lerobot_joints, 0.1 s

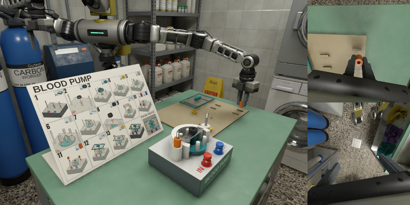R joints 122 52 -90 128 -59 97 -102, 295 -172 314, 0 0 -100, 0 100 0, 110. L joints 101 118 -114 57 93 -75 -100, 57 746 59, 0 1 -100, 65 76 1, 19. Torso joints 478. Base. Camera 1026 580 440, -88 -26 -40, -29 96 1
{"right_j1.pos": 121.6, "right_j2.pos": 52.4, "right_j3.pos": -89.9, "right_j4.pos": 128.1, "right_j5.pos": -59.3, "right_j6.pos": 97.5, "right_j7.pos": -102.1, "right_grip.pos": 100, "left_j1.pos": 101.3, "left_j2.pos": 117.6, "left_j3.pos": -114.2, "left_j4.pos": 57.4, "left_j5.pos": 93.1, "left_j6.pos": -74.9, "left_j7.pos": -100.2, "left_grip.pos": 17, "t1.pos": 477.7, "forward.pos": 0.0, "left.pos": 0.0, "turn_left.pos": 0.0}

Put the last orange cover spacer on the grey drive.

{"right_j1.pos": 121.7, "right_j2.pos": 52.3, "right_j3.pos": -89.9, "right_j4.pos": 128.1, "right_j5.pos": -59.2, "right_j6.pos": 97.5, "right_j7.pos": -102.1, "right_grip.pos": 100, "left_j1.pos": 98.5, "left_j2.pos": 115.9, "left_j3.pos": -110.1, "left_j4.pos": 65.0, "left_j5.pos": 92.1, "left_j6.pos": -77.1, "left_j7.pos": -95.3, "left_grip.pos": 0, "t1.pos": 477.5, "forward.pos": 0.0, "left.pos": 0.0, "turn_left.pos": 0.0}
